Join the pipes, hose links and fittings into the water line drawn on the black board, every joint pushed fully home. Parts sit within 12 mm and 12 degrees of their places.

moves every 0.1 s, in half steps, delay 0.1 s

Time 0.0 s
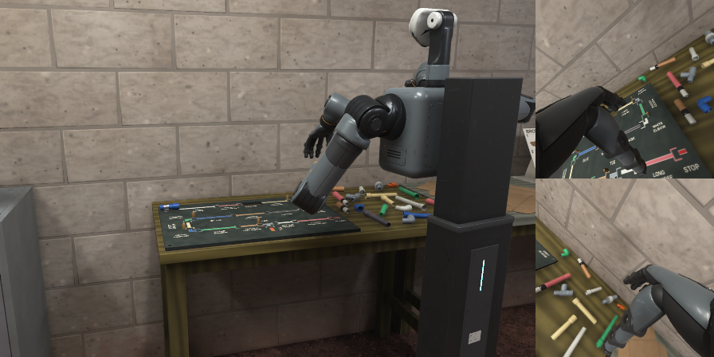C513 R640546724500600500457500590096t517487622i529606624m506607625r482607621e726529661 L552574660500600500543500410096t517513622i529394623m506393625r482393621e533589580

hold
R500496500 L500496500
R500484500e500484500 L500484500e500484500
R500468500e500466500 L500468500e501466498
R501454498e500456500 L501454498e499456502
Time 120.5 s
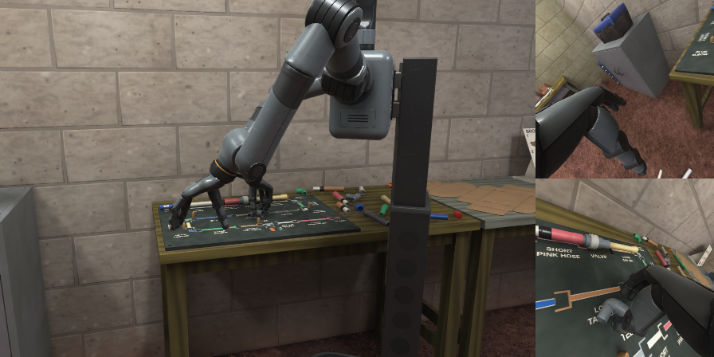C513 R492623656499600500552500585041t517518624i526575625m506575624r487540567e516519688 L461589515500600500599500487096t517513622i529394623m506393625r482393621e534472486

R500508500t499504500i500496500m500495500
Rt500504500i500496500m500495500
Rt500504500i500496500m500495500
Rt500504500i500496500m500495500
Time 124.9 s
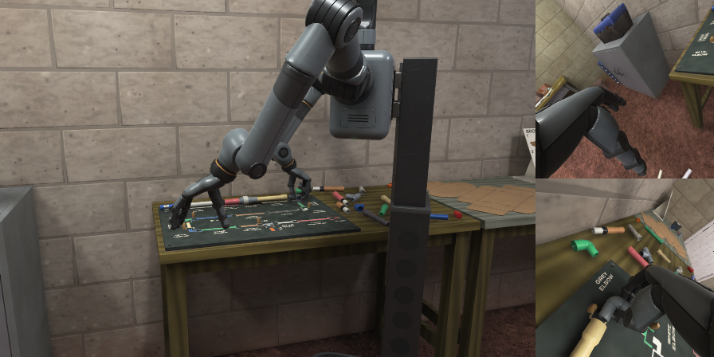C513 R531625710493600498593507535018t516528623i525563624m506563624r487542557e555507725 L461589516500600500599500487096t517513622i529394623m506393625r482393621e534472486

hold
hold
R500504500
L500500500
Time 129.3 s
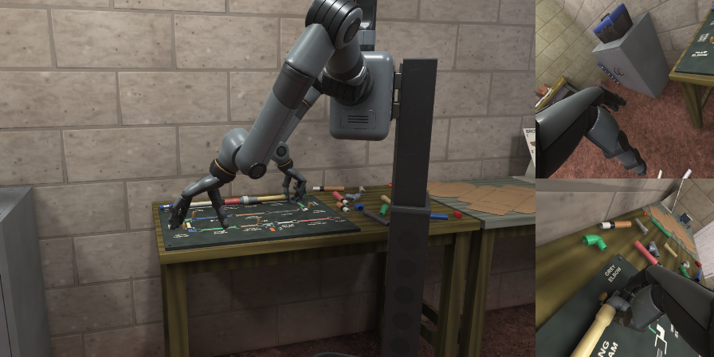C513 R525625709484599496592516535022t516526624i525564625m506565625r486543556e555506725 L461588516500600500599500487096t517513622i529394623m506393625r482393621e534473486

Rt500499500i500502500m500502500 L501500496
R501494498t500496499i500505500m500505499r500499502
R501484498t500490499i501510500m500510499r500499505
R508466494t501488500i501513500m500513500r500499505
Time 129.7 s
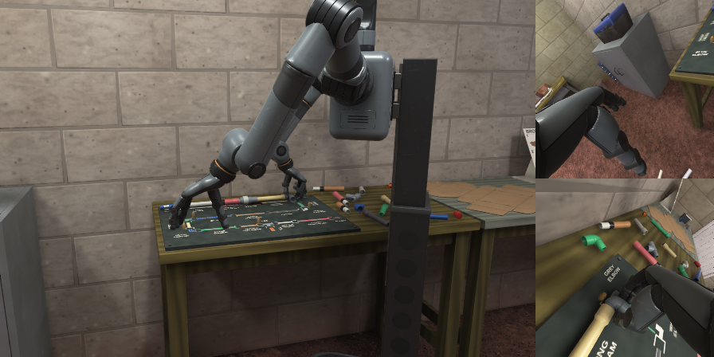C513 R525624709485599496592516535029t516523623i525569625m506569625r487542557e555506725 L461588515500600500599500487096t517513622i529394623m506393625r482393621e535472486

R520452486501502498500t501492500r500499505
R544456467502506494500m500505500r500499505 L502500501
R567472449501508492500t500499500r500499505
R580486441501508490500e510496501
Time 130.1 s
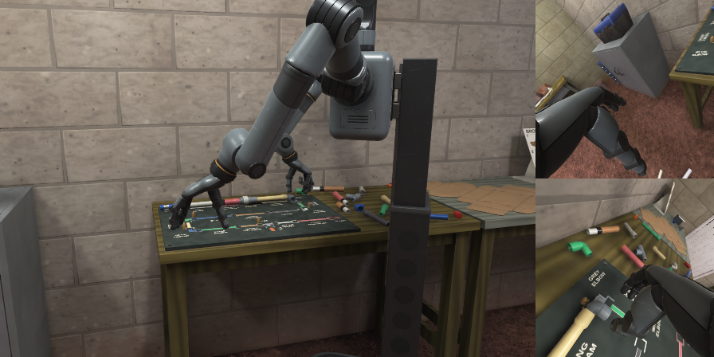C513 R532615703487599497594513533050t517514623i527580625m506580625r487541564e560500727 L461589515500600500599500487096t517513622i529394623m506393625r482393621e535472486

R585494441502508488500e502504501
R585498439502510488500e500512500
R583502438501510490500e500518500
R577506444501508490500e494524498 L499500502
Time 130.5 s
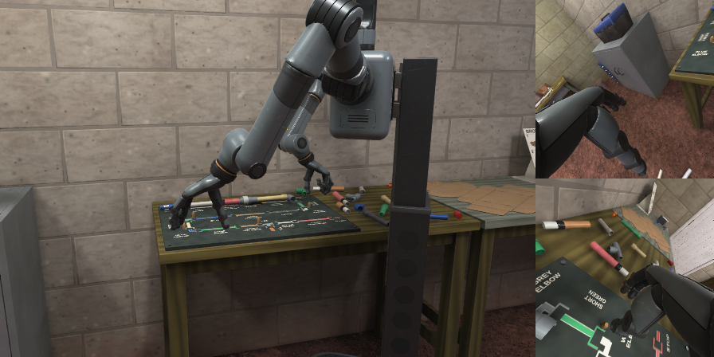C513 R551614690495600500596505526050t517513623i527580625m506580625r487540566e561501727 L461589515500600500599500487096t517513622i529394623m506393625r482393621e535472486

R562510456501506492500e489524496
R537506475500504494500e494516498
R512502491499502497500
hold
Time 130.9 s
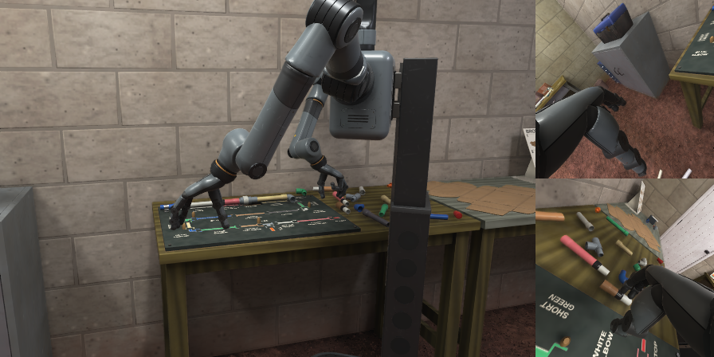C513 R562615682500600501597500523050t517513623i527580625m506580625r487541566e560505727 L461589515500600500599500487096t517513622i529394623m506393625r482393621e534472486

hold
hold
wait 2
R498500499
hold
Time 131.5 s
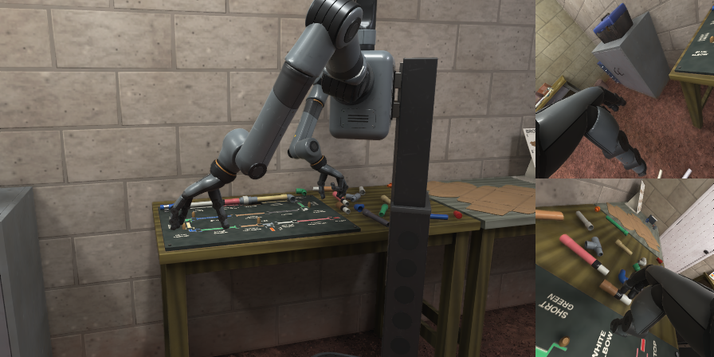C513 R562615682500600500597500522050t517513623i527580625m506580625r487541566e560505727 L461589516500600500599500487096t517513622i529394623m506393625r482393621e534472486

L501500498
hold
hold
B500500496
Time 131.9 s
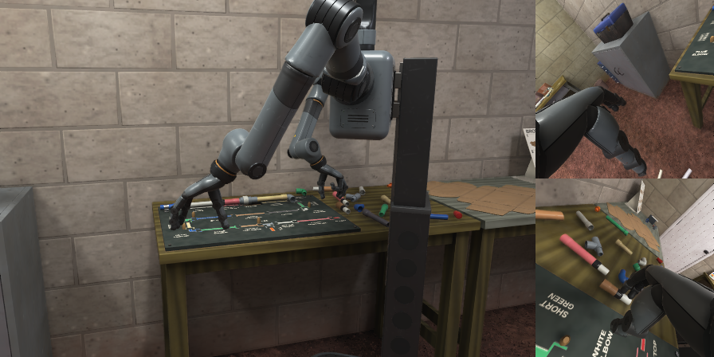C513 R562616682500600500597500522050t517513623i527580625m506580625r487541566e560505727 L461589515500600500599500487096t517513622i529394623m506393625r482393621e534472486

B500500487
B500500473
L499498504 B500500460
R501500503 B500500448
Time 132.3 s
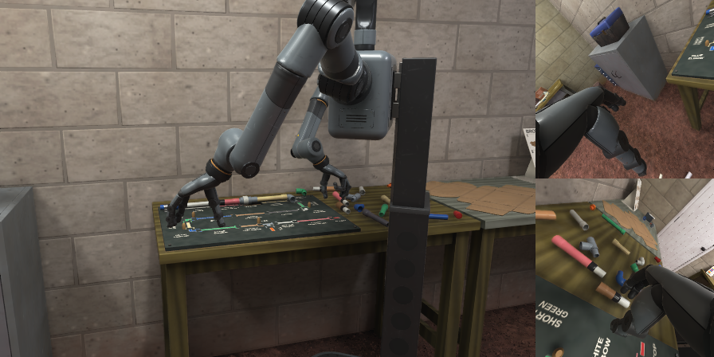C513 R567615683500600500598500517050t517513623i527580625m506580625r487541566e565505728 L457589522500600500598500482096t517513622i529394623m506393625r482393621e530472488

B500500439
L499500502 B500500433
R502500501 B500500429
B500500426
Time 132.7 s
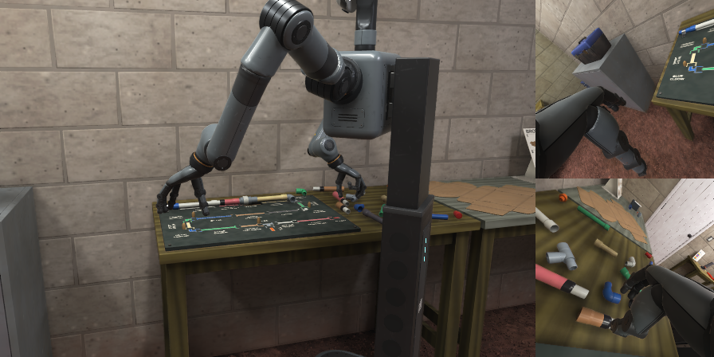C513 R583615685500600500600500498050t517513623i527580625m506580625r487541566e588505729 L445589548500600500593500464096t517513622i529394623m506393625r482393621e512473499

B500500426
B500500428
B500500433
B500500441
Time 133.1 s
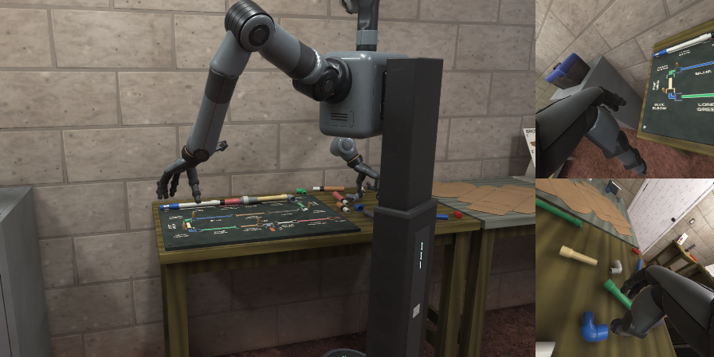C513 R603615683500600500597500476050t517513623i527580625m506580625r487541566e617505725 L437589580500600500583500444096t517513622i529394623m506393625r482393621e491473518

B500500452
L501500498 B500500464
R498500499 B500500476
L499500497 B500500489
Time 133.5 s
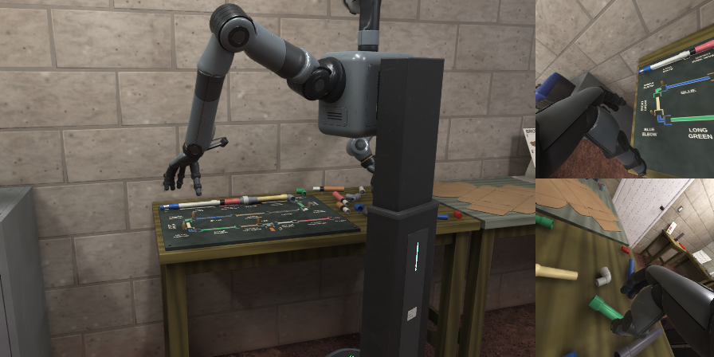C513 R614616680500600500593500463050t517513623i527580625m506580625r487541566e637505719 L436589601500600500574500433096t517513622i529394623m506393625r482393621e480472533

R498500499 L499500496
R498498499
hold
R500500500
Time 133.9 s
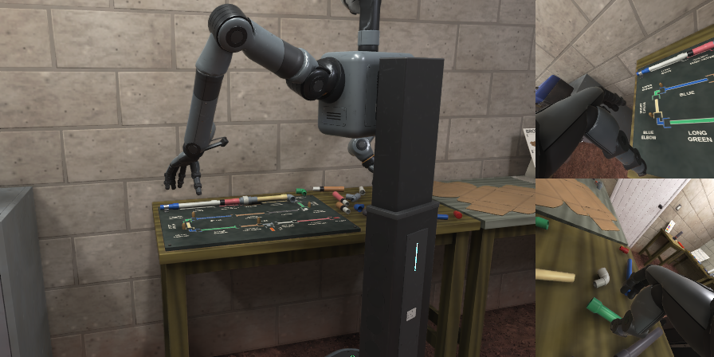C513 R615615680500600500593500462050t517513623i527580625m506580625r487541566e639505718 L436589602500600500574500432096t517513622i529394623m506393625r482393621e479472535

hold
hold
R496518499t500502500i500498500m500498500
R494536498t500506500i500495500m500495500
R494546498501500503500m500495500
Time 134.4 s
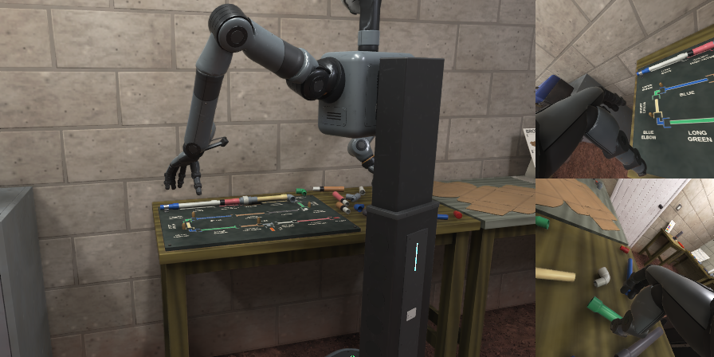C513 R614617680500600500593500462050t517514623i527580625m506580625r487541566e638507718 L436589602500600500574500432096t517513622i529394623m506393625r482393621e479472535

R496548499i500495500m500495500
R500542500t500504500i500495500m500495500
R500530500i500495500m500495500
R500518500t500504500i500495500m500495500
